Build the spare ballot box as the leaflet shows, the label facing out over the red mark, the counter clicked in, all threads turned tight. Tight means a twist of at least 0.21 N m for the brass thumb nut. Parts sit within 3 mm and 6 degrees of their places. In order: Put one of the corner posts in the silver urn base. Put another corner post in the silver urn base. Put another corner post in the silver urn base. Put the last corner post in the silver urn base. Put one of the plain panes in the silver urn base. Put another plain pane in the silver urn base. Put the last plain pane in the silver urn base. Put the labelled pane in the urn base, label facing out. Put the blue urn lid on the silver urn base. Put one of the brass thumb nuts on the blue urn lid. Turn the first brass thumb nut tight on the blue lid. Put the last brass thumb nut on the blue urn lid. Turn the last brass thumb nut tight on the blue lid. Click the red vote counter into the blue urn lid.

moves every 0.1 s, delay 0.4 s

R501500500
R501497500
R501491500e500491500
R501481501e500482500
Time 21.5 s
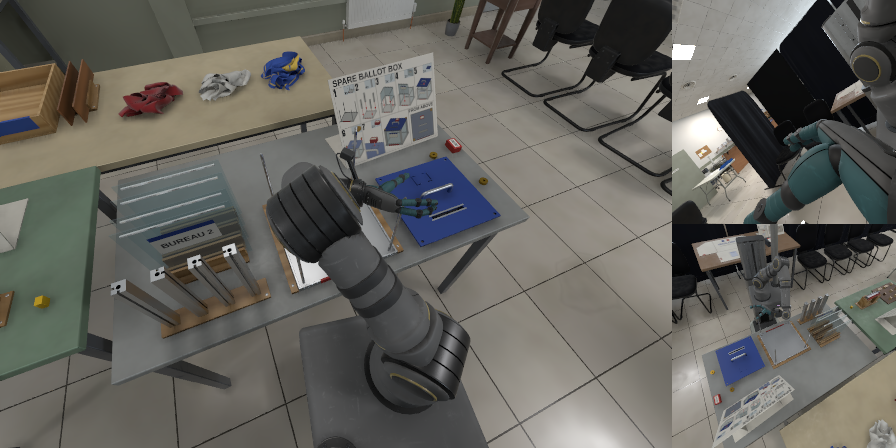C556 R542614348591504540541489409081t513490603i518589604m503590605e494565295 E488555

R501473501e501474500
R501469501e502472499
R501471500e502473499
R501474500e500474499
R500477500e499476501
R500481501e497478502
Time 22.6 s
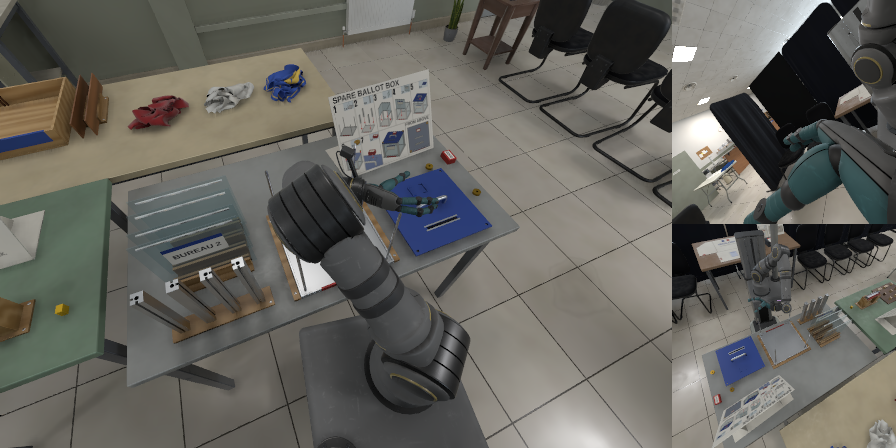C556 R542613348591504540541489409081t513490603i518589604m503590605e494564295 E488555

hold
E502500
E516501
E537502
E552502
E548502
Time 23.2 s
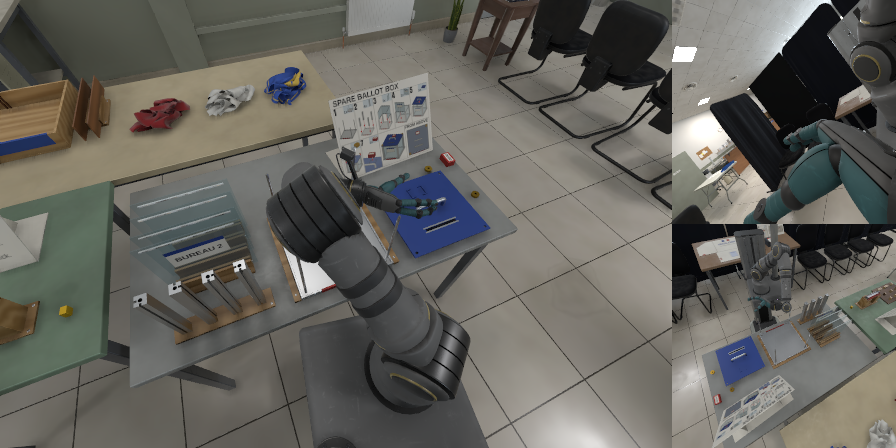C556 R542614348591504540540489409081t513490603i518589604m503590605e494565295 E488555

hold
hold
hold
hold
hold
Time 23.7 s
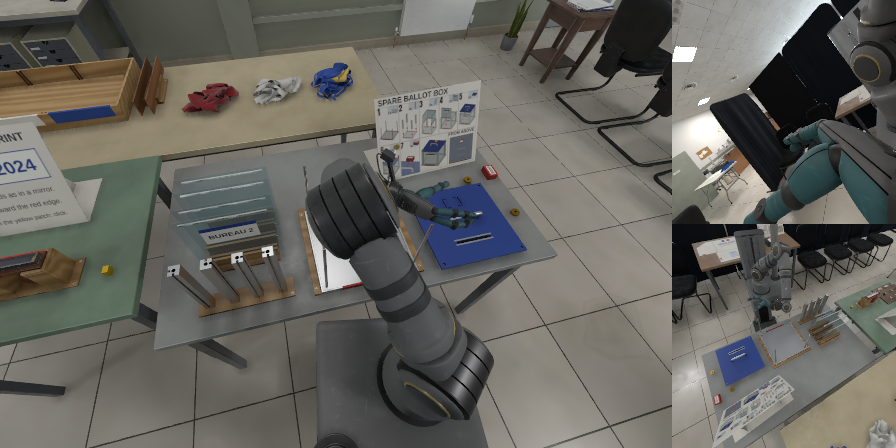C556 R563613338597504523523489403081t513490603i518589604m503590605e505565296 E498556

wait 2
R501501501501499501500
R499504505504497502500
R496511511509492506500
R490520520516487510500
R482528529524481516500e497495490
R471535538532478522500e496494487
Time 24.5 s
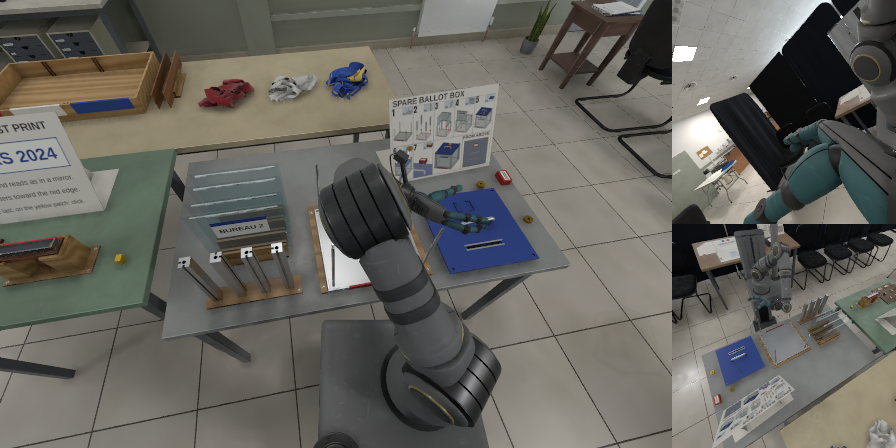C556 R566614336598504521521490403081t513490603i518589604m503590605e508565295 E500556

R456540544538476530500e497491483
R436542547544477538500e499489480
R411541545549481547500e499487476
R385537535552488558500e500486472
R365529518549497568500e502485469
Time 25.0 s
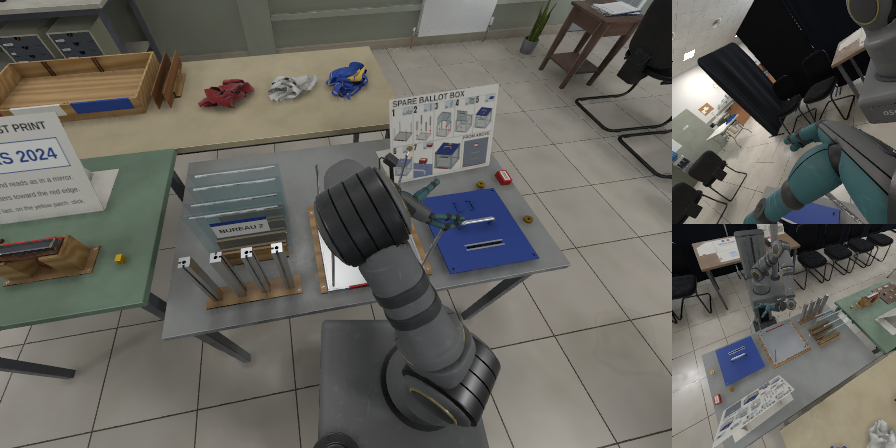C556 R558625348588513546541527413081t513490603i518589604m503590605e507563293 E500556

R355518498541505575500e505484467
R355505480529512577500e507485468
R361494466517515576500
R372485456506515573500
R386477450498513567500
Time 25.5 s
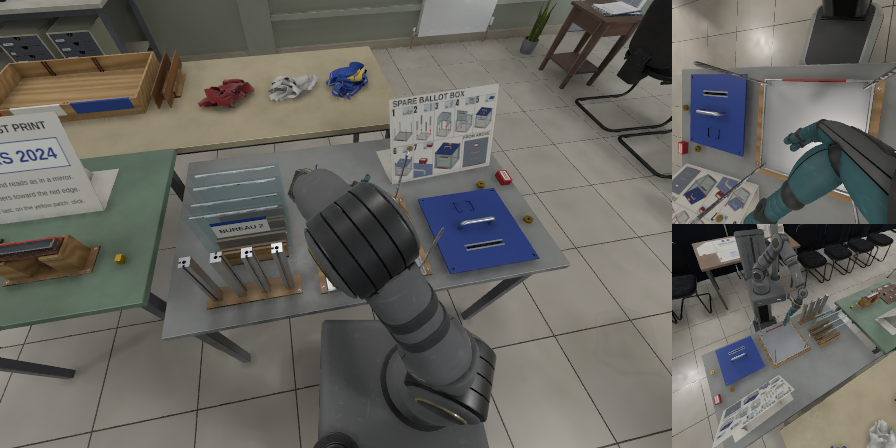C556 R512642364560525576500595469081t513490603i518589604m503590605e506558282 E500556

R404473449492511559500
R423471453489508548500
R443475462489506537500
R463481473491503526500
R481489485495502515500
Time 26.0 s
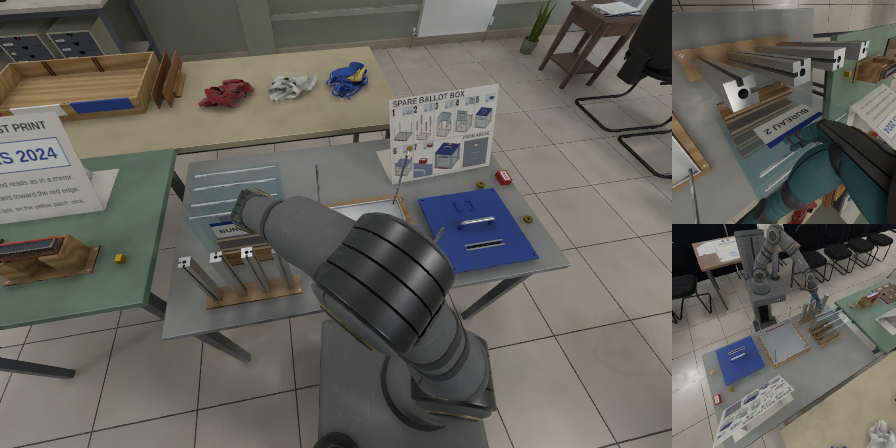C556 R454638347529563572411545497081t513490603i518589604m503590605e509553270 E500556

R493495494
hold
R501500500
hold
hold
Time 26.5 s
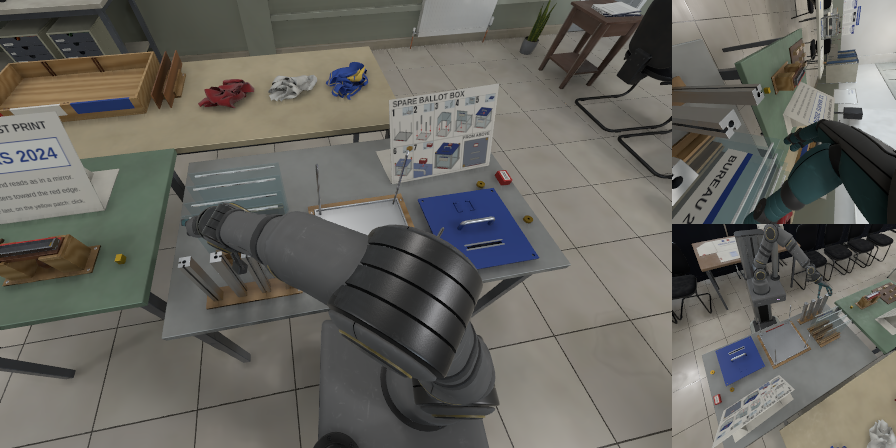C556 R433630333501579562400500502081t513490603i518589604m503590605e512551266 E500556

hold
hold
R502499501
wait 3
B500499500
B500492504
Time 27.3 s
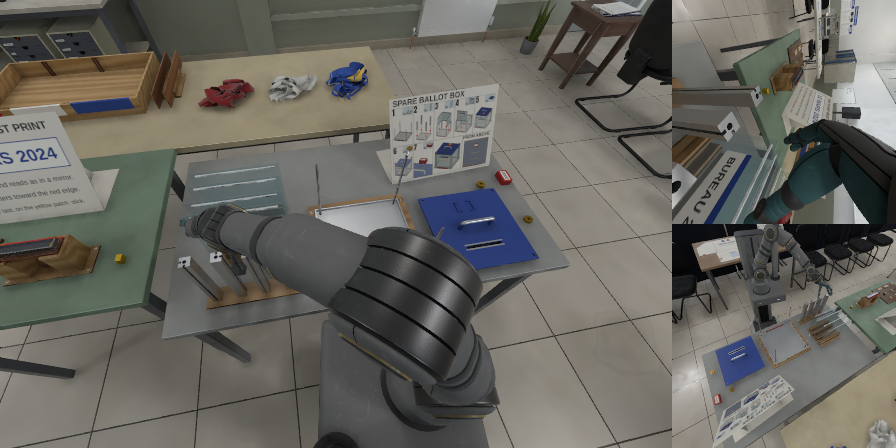C556 R433630333501579562400500502081t513490603i518589604m503590605e512551265 E500556

B499480511
B499464519
B498451526
B499441531
B499436535
B499435535
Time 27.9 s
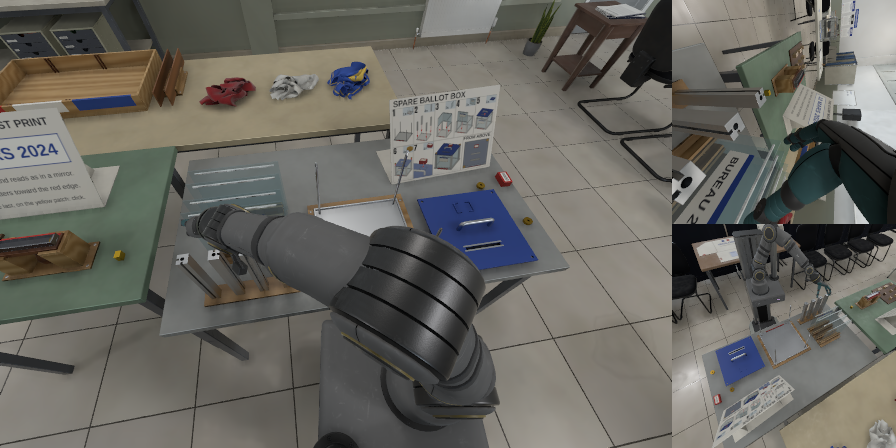C556 R434630333501579562400500502081t513490603i518589604m503590605e512551266 E500556

B498438533
B498446529
B499457523
B499471516
hold
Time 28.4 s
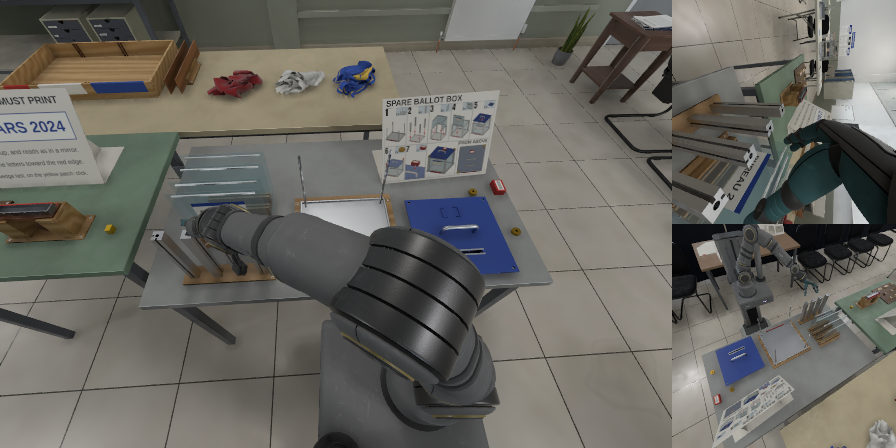C556 R433630333501579562400500502081t513490603i518589604m503590605e509551266 E500556

hold
hold
R500500501
hold
hold
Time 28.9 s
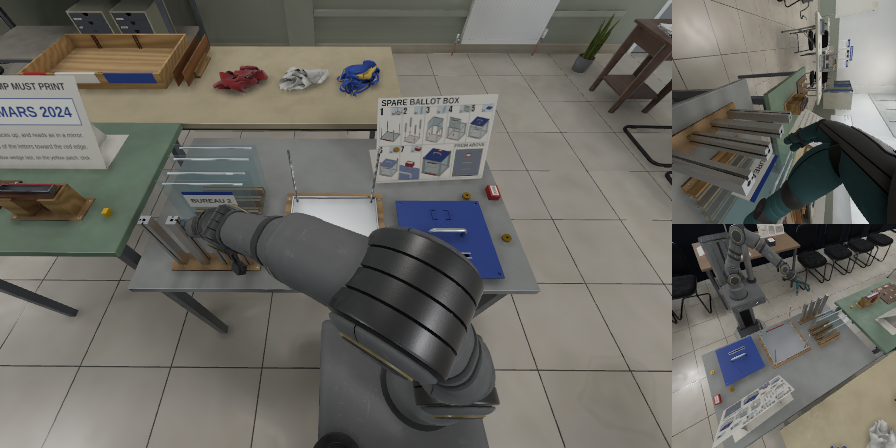C556 R432630333501579562400500501081t513490603i518589604m503590605e511551266 E500556

hold
R501510500t500502501i500498501m500497500
R500522500t500508501i500492501m500492500
R499539500t500511501i500489501m500488500
R498548500t500512500i500488500m500488500
R499556500500499500500t500512500i500489500m500488500
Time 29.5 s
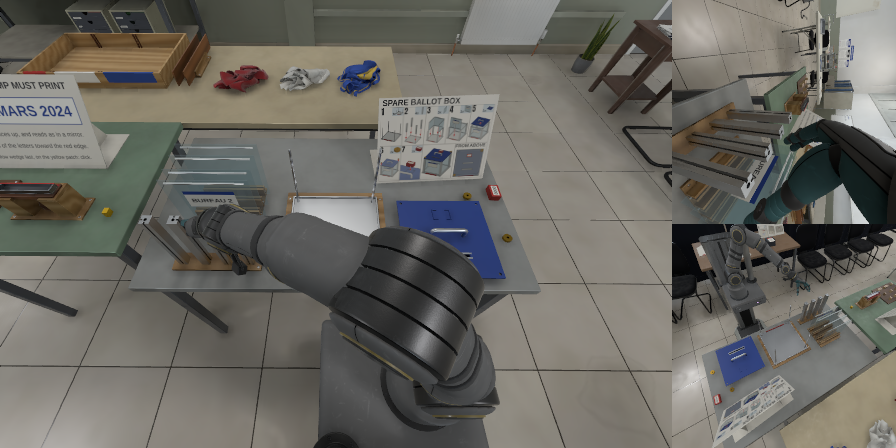C556 R433630333501579562400500502081t513490603i518589604m503590605e512551266 E500556

R499559500t500504500i500498500m500498500
R499558503t501519498i500488499m500492499
R499554507499499501500t500504500i500496500m500496500
R500544514t500513499i500492500m500494500
R501535520t499495500i500502500m500499500
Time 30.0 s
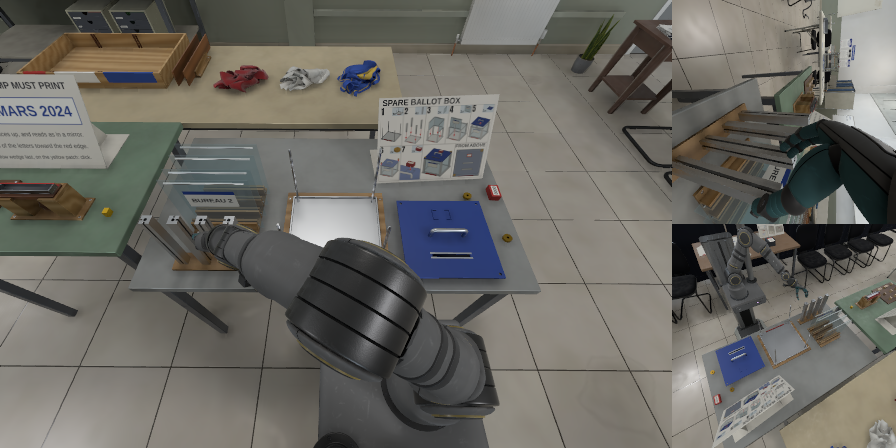C556 R432646333501578562400500501058t513504604i518574605m504575605e502557266 E500556

R501526524
R501521524500500500500m500501500
R501517522
R501514519
R501509513
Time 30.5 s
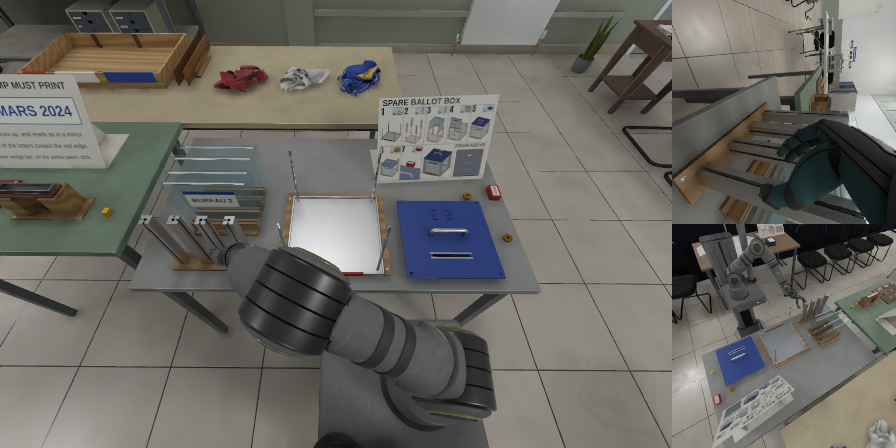C556 R431669337500579561400500500038t513516604i518566605m504568605e490569272 E500556

hold
hold
hold
hold
hold
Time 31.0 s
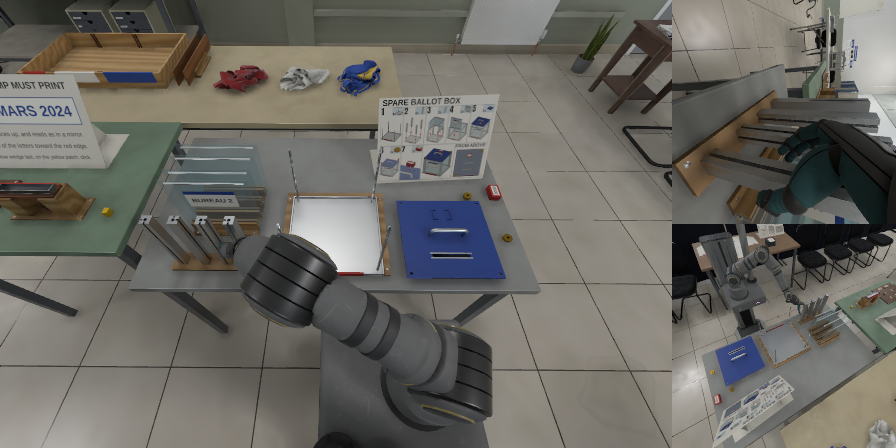C556 R431677346500579561400500500046t512510604i518569605m504569605e487576280 E500556

Rt500506500i500495500m500495500
hold
Ri500495500m500495500
Rt500504500i500495500m500495500
Rt500503500i500495500m500495500
Rt500503500i500495500m500495500
Rt500503500i500495500m500495500
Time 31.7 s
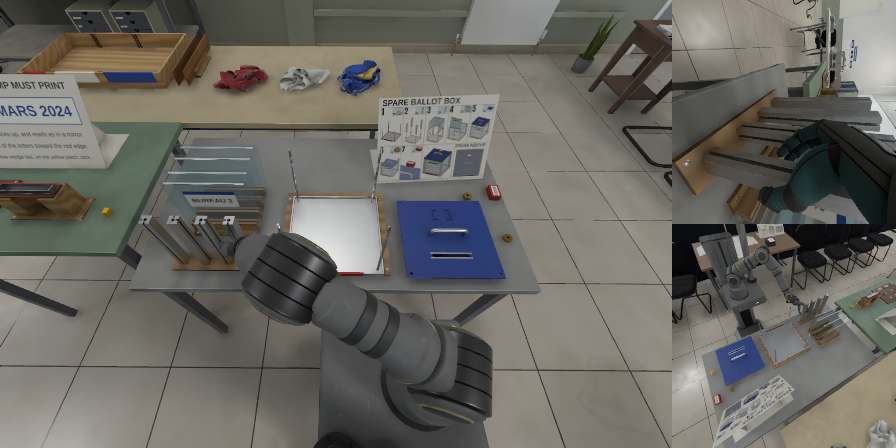C556 R431677346500579561400500500037t512515604i518564605m504564605e487577281 E500556

Rt500503500i500495500m500495500
Rt500504500i500495500m500495500
Rt500501500i500495500m499500500
Rt501508498i500495498m500498499
Rt502519495i500489496m500495498
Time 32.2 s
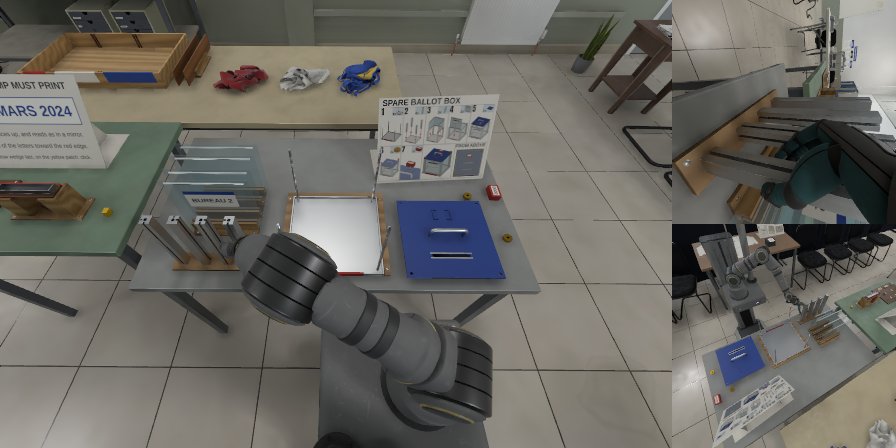C556 R431677346500579561400500500026t512519604i518557605m504557605e487577281 E500556

Rt503527491i499484494m501492497
Rt502525491
Rt503525491i499482494m500490497
hold
Rm500490496
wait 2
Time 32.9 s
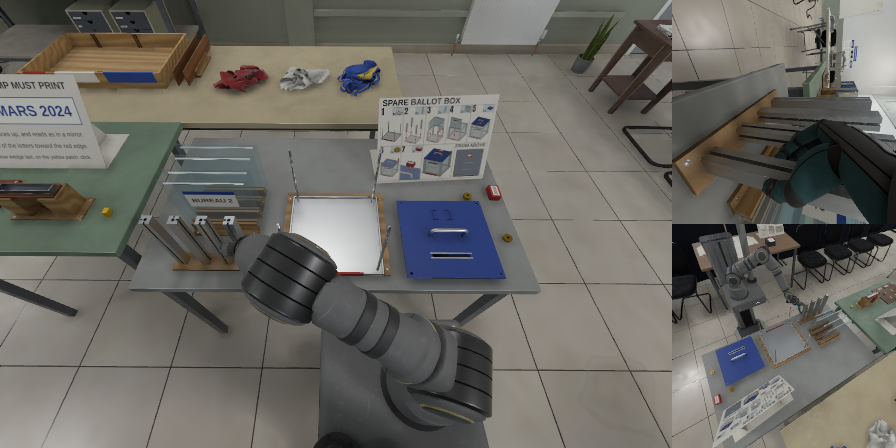C556 R431677346500579561400500500020t513522604i517555605m504555605e487577281 E500556

Rt504525491i499486495
hold
hold
hold
hold
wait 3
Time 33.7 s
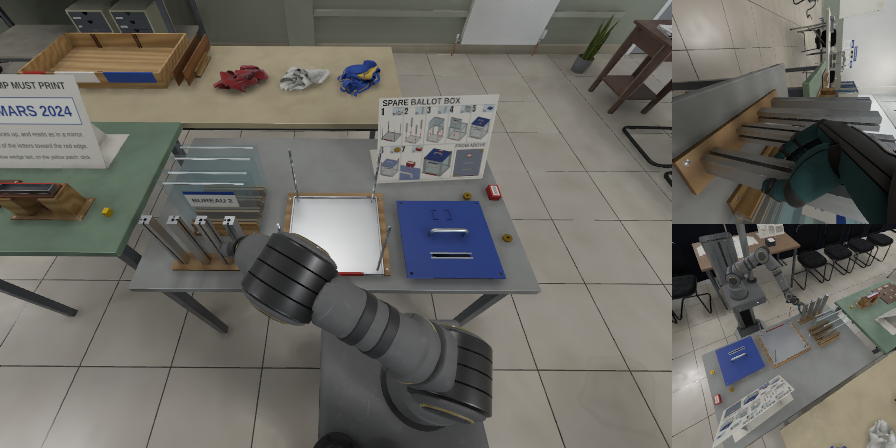C556 R431677346500579561400500500020t514522604i518554606m503554605e487577281 E500556

hold
R501492501
R501483501
R501474501
R500469500
R500465499
R500462499
R501465500
R502473501
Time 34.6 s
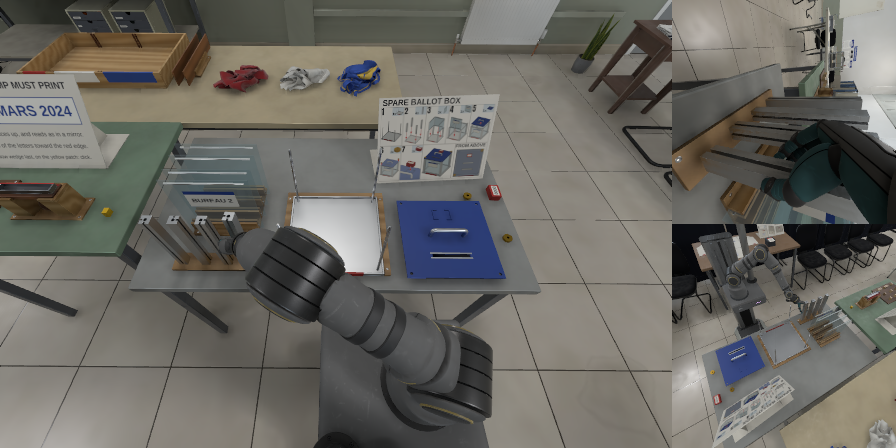C556 R431671346500579561400500500020t515522604i518555606m503554605e489573280 E500556

R502484501
hold
hold
hold
R500486500
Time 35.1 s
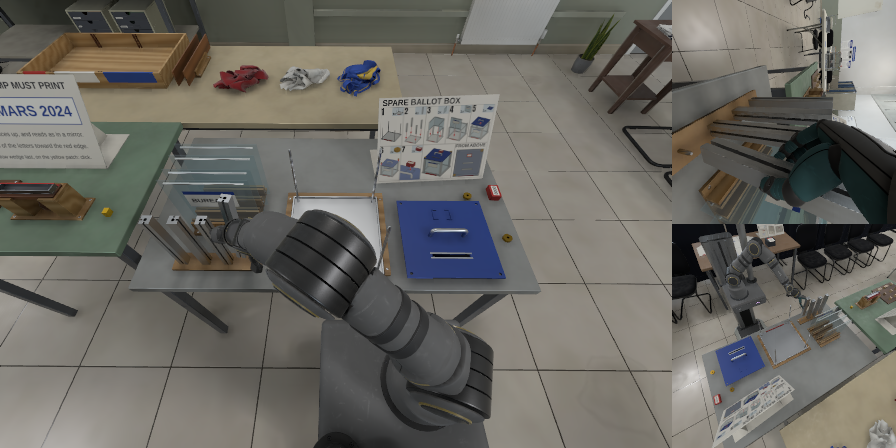C556 R431658346500579561400500500020t516522604i518555606m503553604e496565279 E500556

R501472500
R501454500
R502443501
R500435500
R501432501
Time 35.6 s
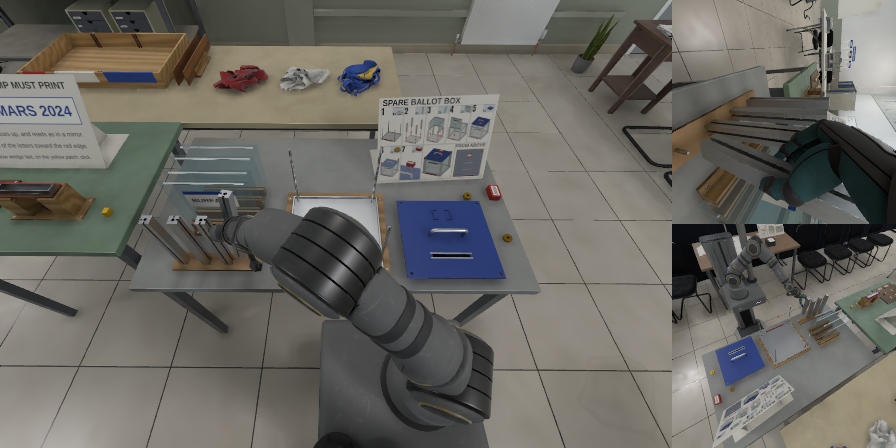C556 R431655346500579561400500500020t516522604i518555606m503553604e498563279 E500556

R504432502
R509433505
R519438511501499500500
R530446518502499499500
R543462526503499499500
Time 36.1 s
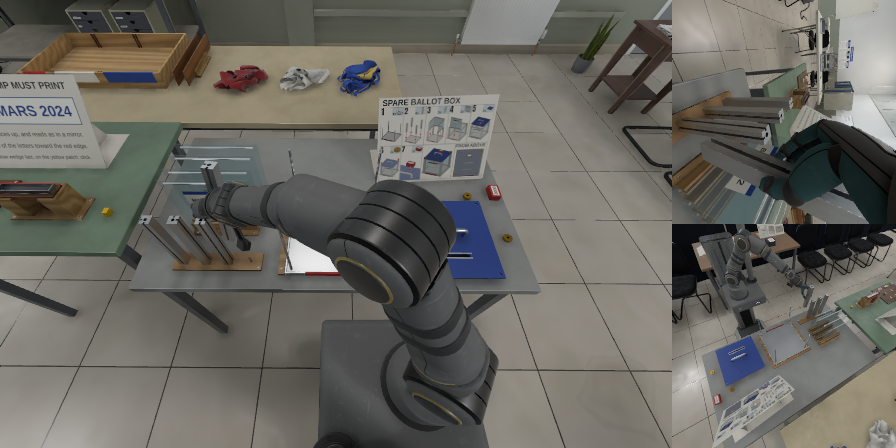C556 R431630346500579561400500500020t517522604i518555606m503553604e512554279 E500556

R551476531503499499500
R556490534503498499500
R558497535503498499500
R559500535503498499500
R560501536503499499500
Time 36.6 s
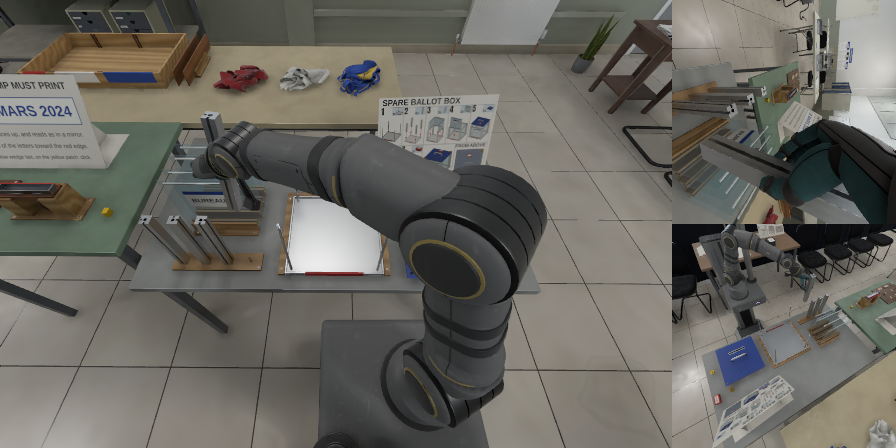C556 R442607353500577563400501499020t517522604i518555606m503553604e526549278 E500556

R560500535503499499500
R559501535503498498500
R559501535503498498500
R559501535503498499500
R559501535504499499500
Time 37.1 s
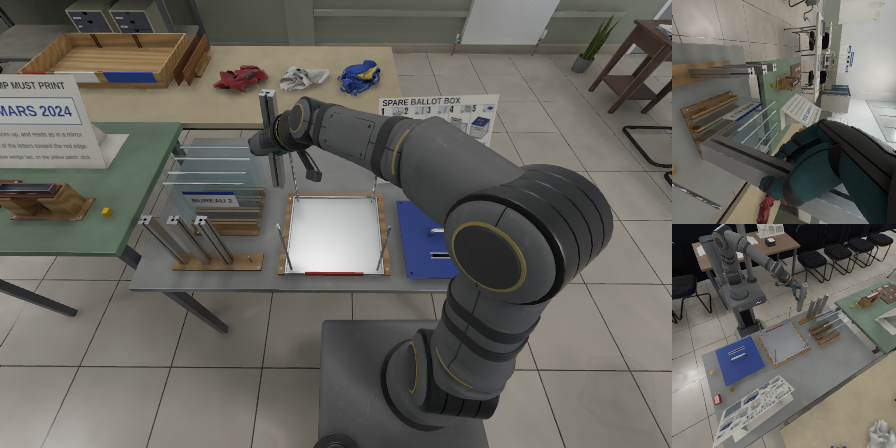C556 R467606368499575567400502497020t517522604i518555606m503553604e535547278 E500556

R559501534504499499500
R558501534504499498500
R558500534503499498500
R558501535503498499500
R558501534503498499500
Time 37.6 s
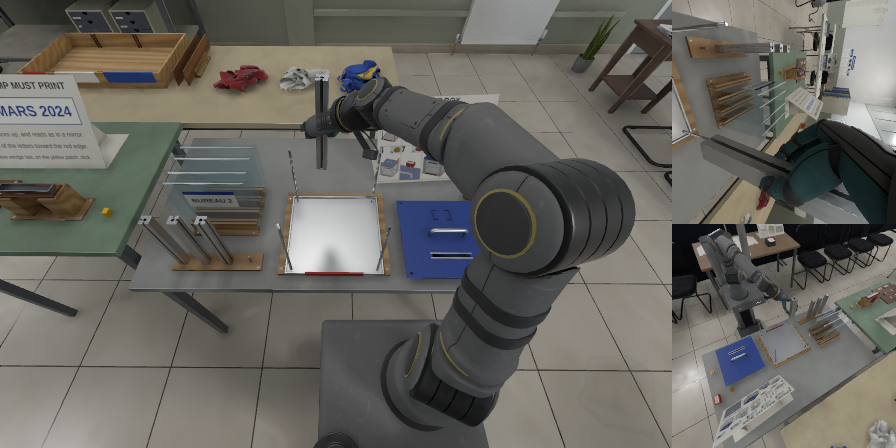C556 R492606384499571570400504494020t517522604i518555606m503553604e543549283 E500556

R557501533503499499500
R551501530503499499500
R538506522
R524510514
R511509506501500500500
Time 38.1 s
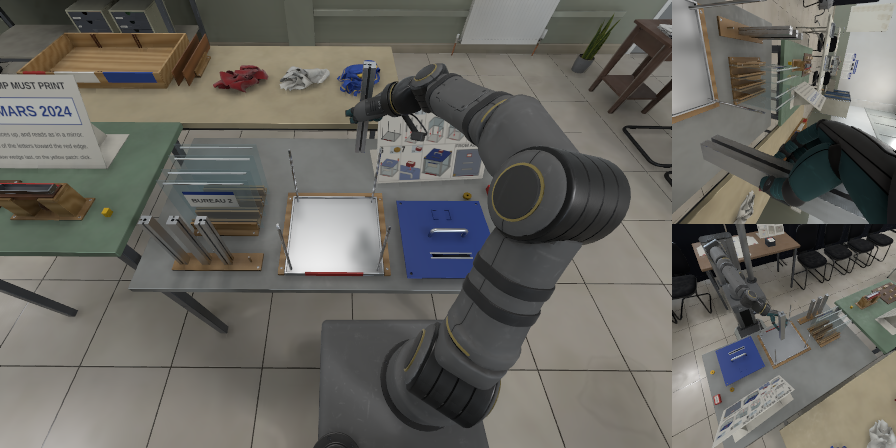C556 R517607400498568573401506492020t517522604i518555606m503553604e552554292 E500556

hold
hold
hold
hold
hold
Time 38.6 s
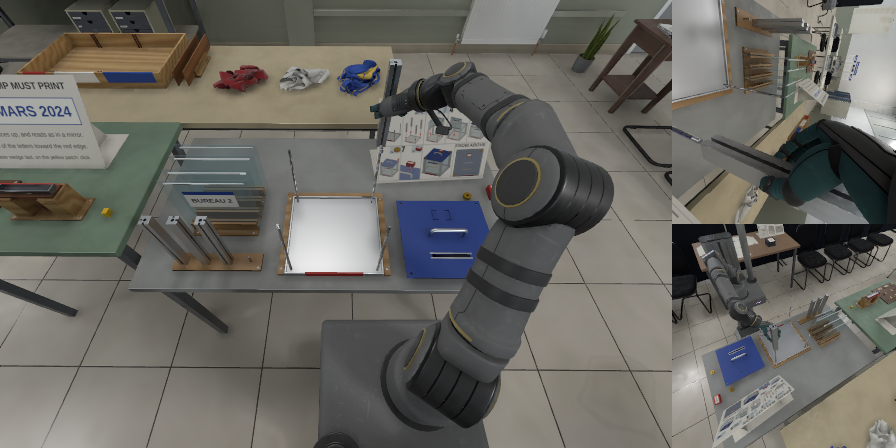C556 R530610408498566575401507491020t517522604i518555606m503553604e558561300 E500556

hold
R499498499
hold
hold
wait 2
R501501500
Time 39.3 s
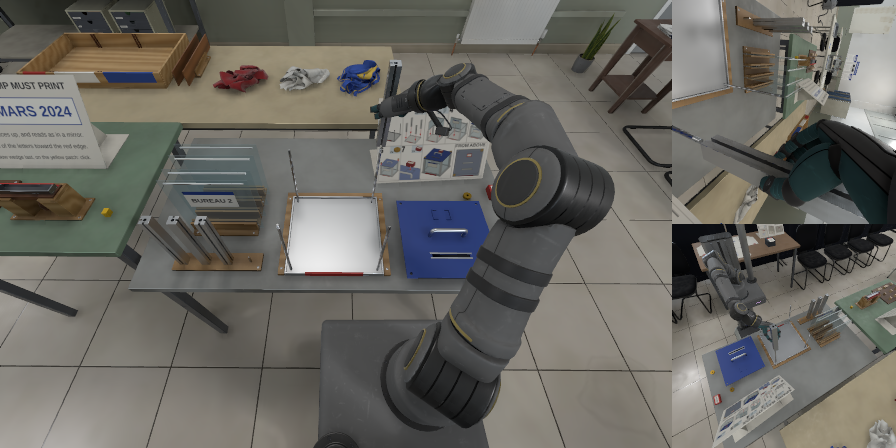C556 R530610408498566575401507491020t517522604i518555606m503553604e558561300 E500556

R501502500499499499500
R502505500498498499500
R502505499498498499500
R501506499498498499500
R501504499
R500504500499499500500
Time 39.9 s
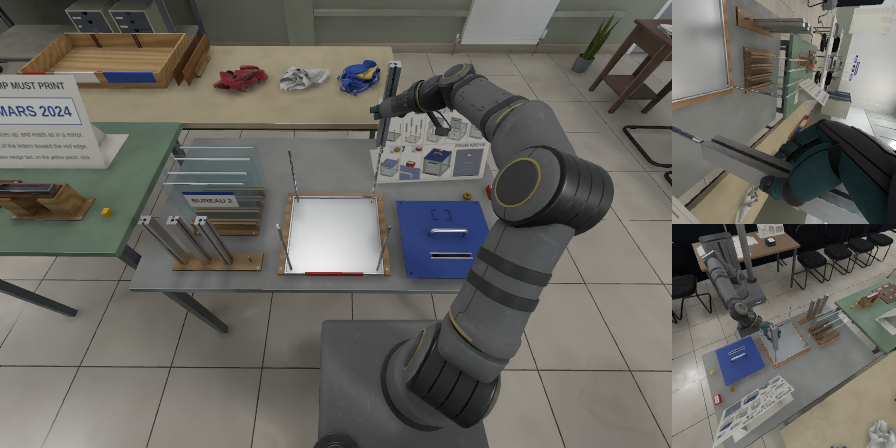C556 R530611408498567575401508490020t517522604i518555606m503553604e558562300 E500556

R501504500
R501503500
hold
R500501499
R500502499e497499501
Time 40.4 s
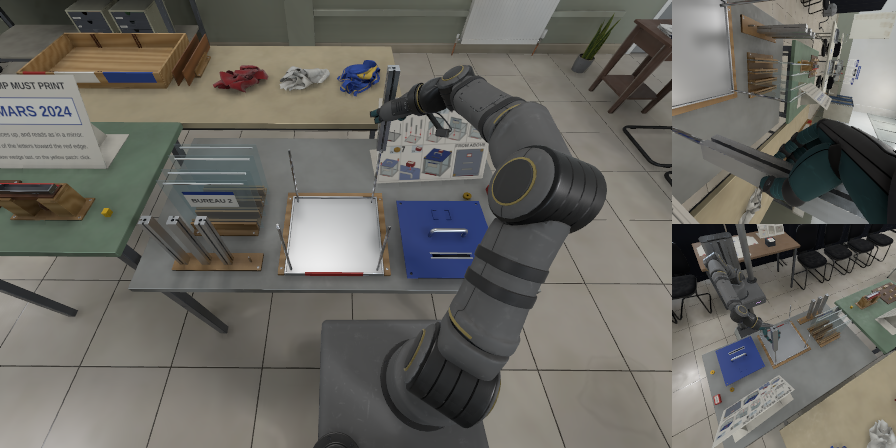C556 R530614407497568573401508488020t517522604i518555606m503553604e559563302 E500556

R500504499
R501505500
hold
hold
R500499499
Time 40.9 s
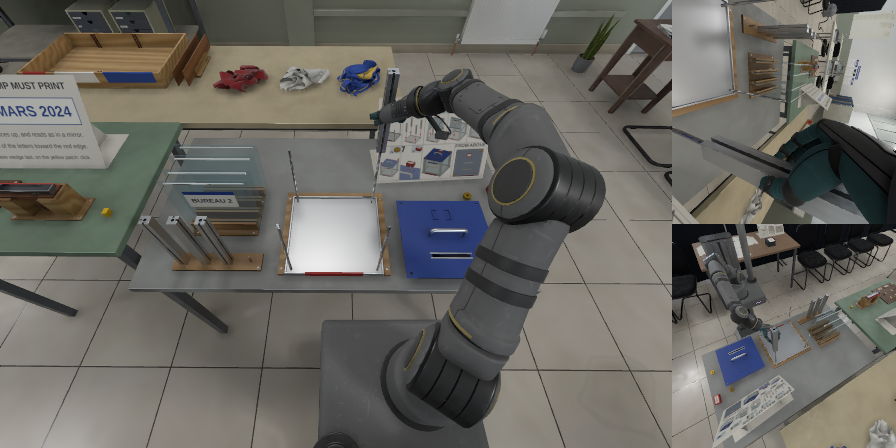C556 R530615407497568573401508488020t517522604i518555606m503553604e559563302 E500556

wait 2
R500510500
R500522500
R500537499
R501543499
R501547499
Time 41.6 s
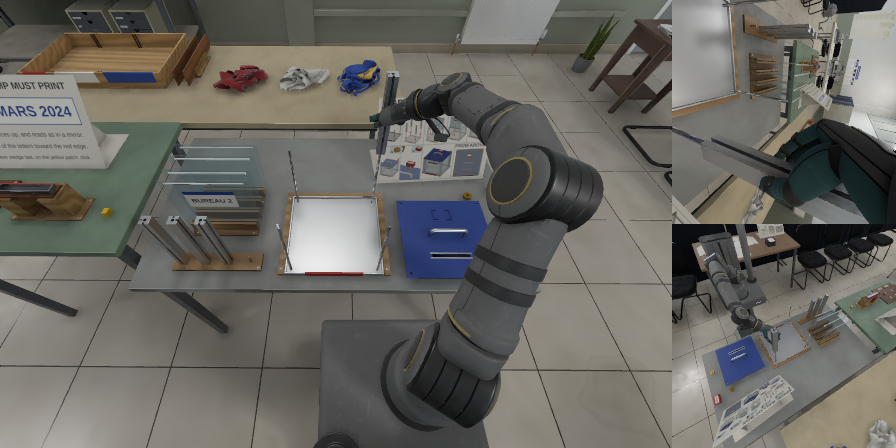C556 R531617407497568573401508488020t517522604i518555606m503553604e558564302 E500556

R501548499
R500549499
R500548499501499500500
R500549499
R500548499
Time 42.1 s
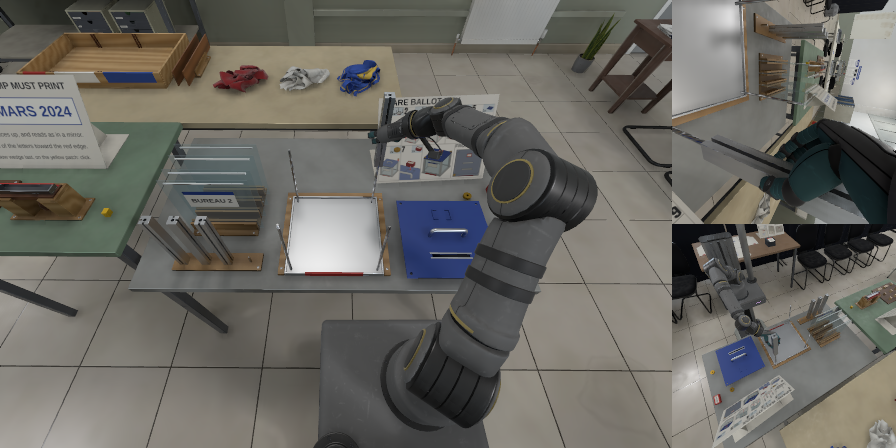C556 R531632408497568573401508488020t517522604i518555606m503553604e562568305 E500556

R500547499e517534510
R500544499e519536507
R500540498e519536505
R499535498e514533505
R499527498e510526503
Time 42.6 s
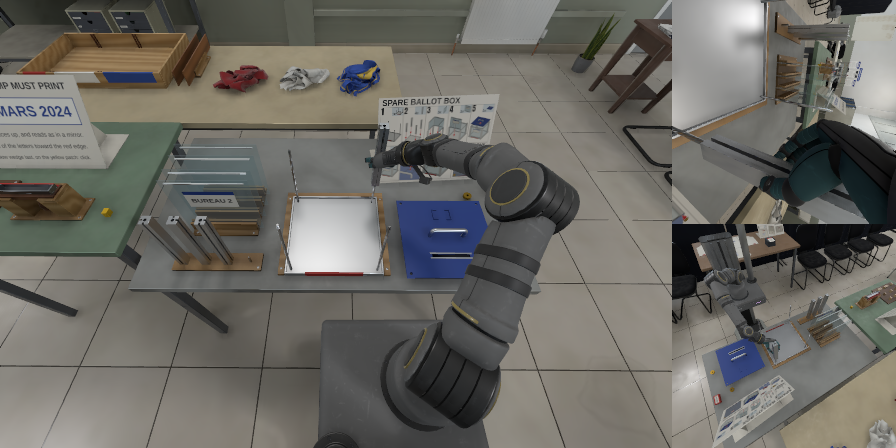C556 R530654407496568573401508487020t517522604i518555606m503553604e567579311 E500556

R499520499e507521502
R499513499
R500510499
R500508500
R501507501e502510501
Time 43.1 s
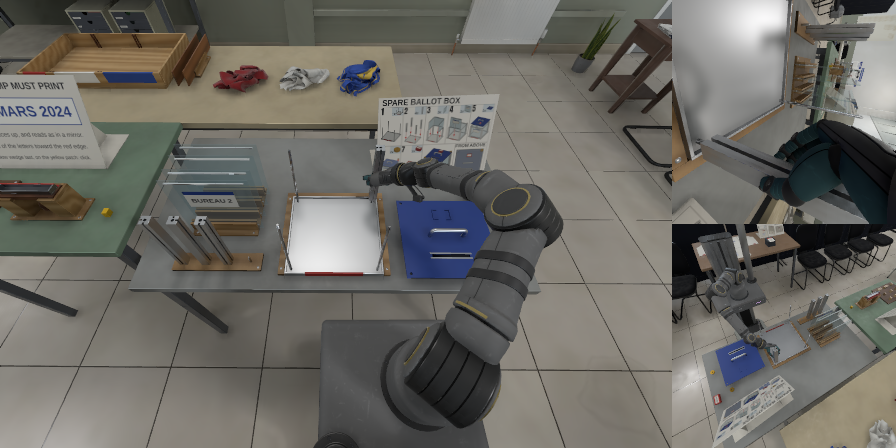C556 R530672407496568573401508487020t517522604i518555606m503553604e574594314 E500556

hold
hold
hold
hold
R501502500t500513497i500492498m500496499
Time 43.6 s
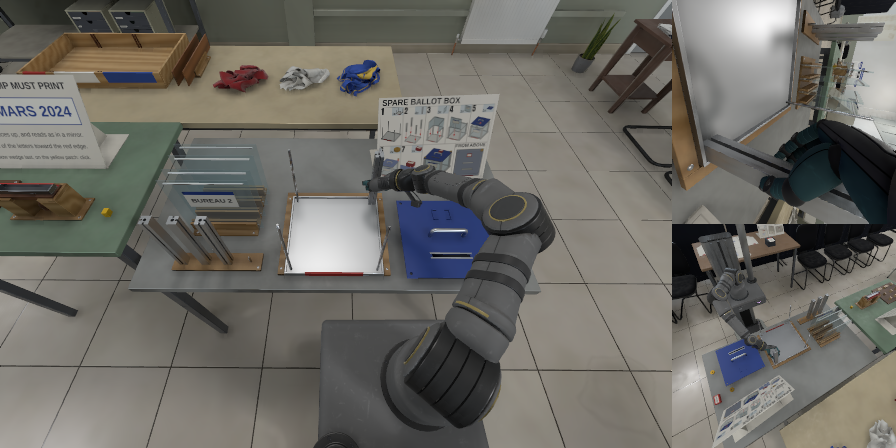C556 R530677407496568573401508487020t517522604i518555606m503553604e575599314 E500556

Rt501500500i500499500m500499500
Rt500499500i500501500m500501500
Rt500499500i500502500m500502500
Rt500499500i500502500m500502500
Rt500498500i500503500m500503500
Rt499493500i500509499m500510500
Rt497494500
Ri500505500
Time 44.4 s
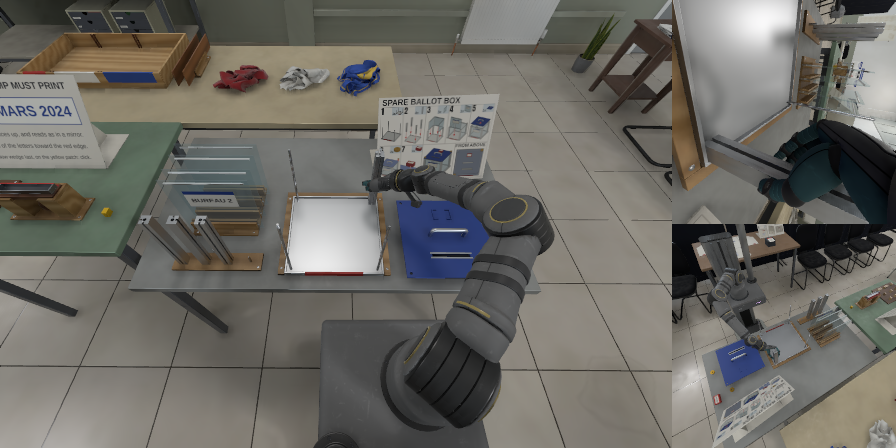C556 R531677408496568573401508487024t517519604i518557606m503554605e576600314 E500556

hold
Rt499499500
Rt499500500
hold
hold
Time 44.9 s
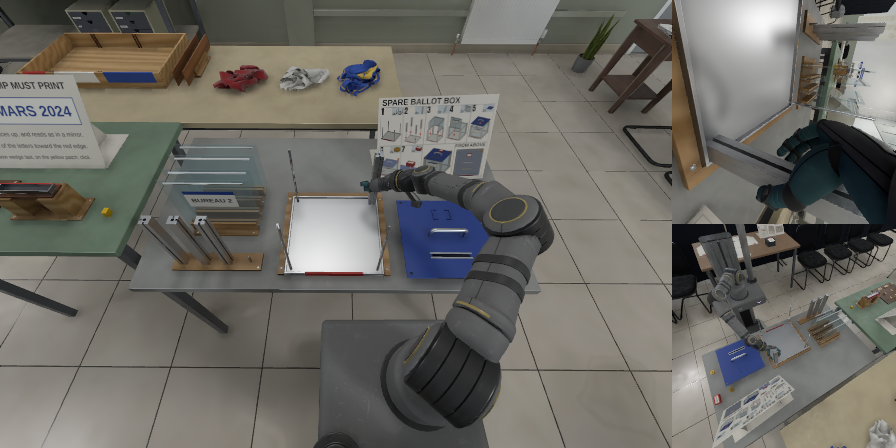C556 R531677408496568573401508487040t514513605i518566606m503565605e576600314 E500556

R501491491t499497500i500503500m500504501
R501482481e517486484
R502469471m500503500e523475475
R501461468t500499500
R501450473
R500443481499500501500
R500436490
R497435494
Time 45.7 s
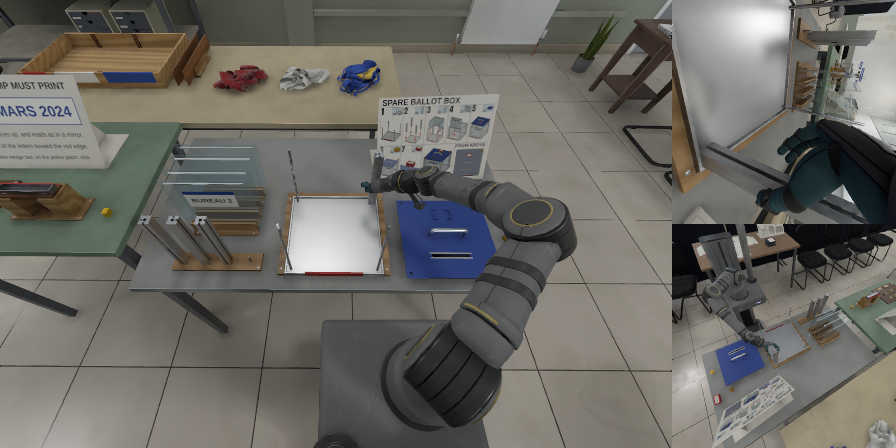C556 R531671401496568573401508487046t513510605i518568606m503569605e580596310 E500556

R488436493
R477442488499501500500
R463457481
R452472476498502501500
R444487472498501502500
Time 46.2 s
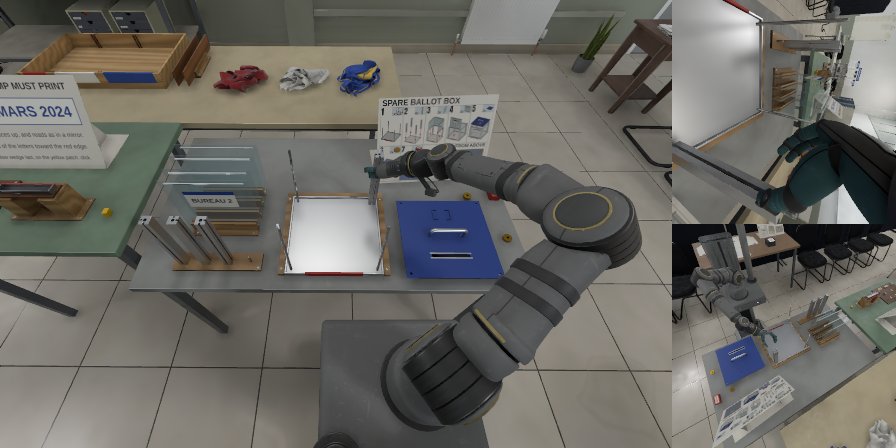C556 R531645394496568573401508488046t513510605i518568606m503569605e581578299 E500556

R441495471497501502500
R440499470497501501500
R440500470497502501500
R440500470498502501500
R440500470498502501500
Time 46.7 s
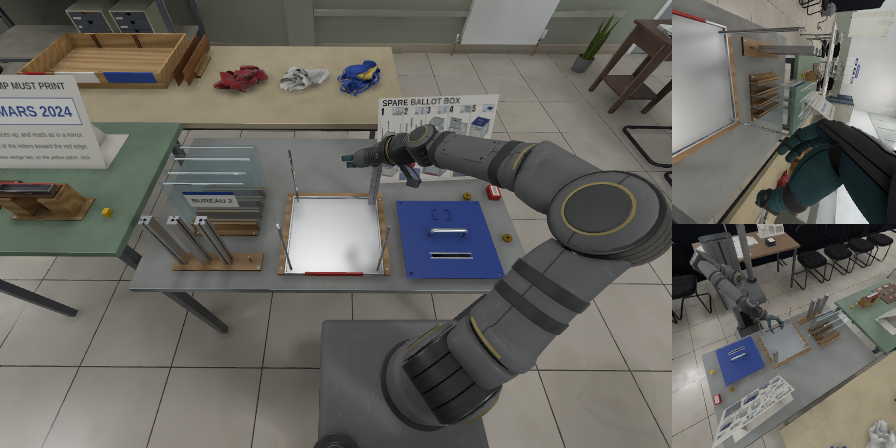C556 R513630384497570572401506490046t513510605i518568606m503569605e572563292 E500556

R441500471498502501500
R440499471498502501500
R440500470498501502500
R441500470497501502500
R444500472497501501500
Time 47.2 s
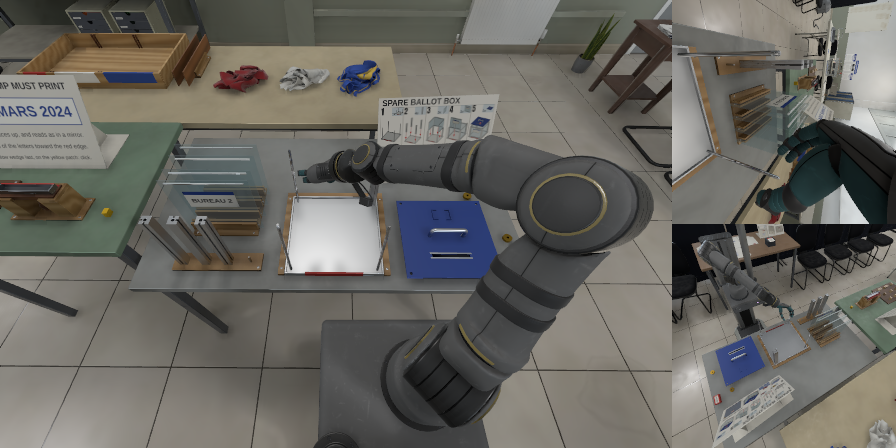C556 R486630371498572569400505492046t513510605i518568606m503569605e559556291 E500556

R447499474498502501500
R451499475498501501500
R456499477498501501500
R460499479
R461499480499501501500
